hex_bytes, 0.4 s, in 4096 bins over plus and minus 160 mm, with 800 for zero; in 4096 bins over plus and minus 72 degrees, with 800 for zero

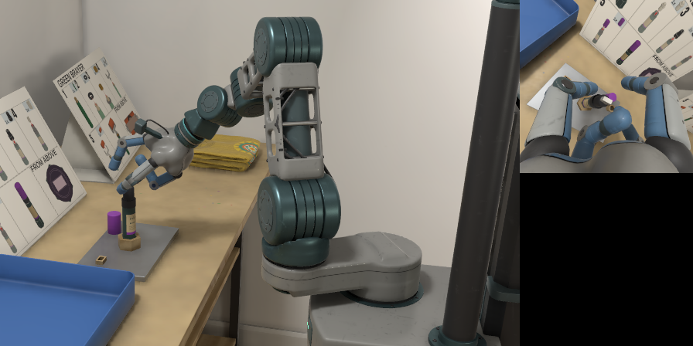R -237 599 1491, -70 70 16, 26 4 96, 46, tips 0 -33 158, 47 0 157, 0 32 158, 23 0 98. Base. Camera 761, 2 36 93, 100 -5 0

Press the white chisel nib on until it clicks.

7077F07337FD76C7BDB6D800800800800800800800800800800800800800800800
